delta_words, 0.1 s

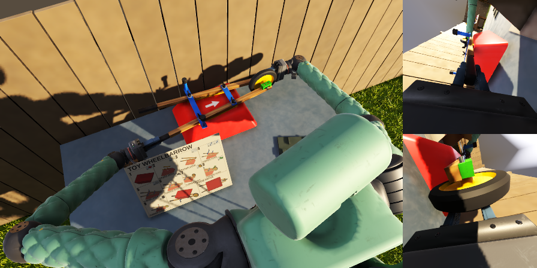R 228 1131 978, -93 -1 -37, -1 -100 4, 40. L -291 1136 626, 88 1 47, 1 100 -3, 20. Base. Camera 1303, -7 87 50, 100 8 0

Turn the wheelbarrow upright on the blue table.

R left 1 up 26 away 3 tipnear 5 tipright 2 close 40 L left 1 up 40 away 3 tipnear 5 tipright 2 close 19 B500500500
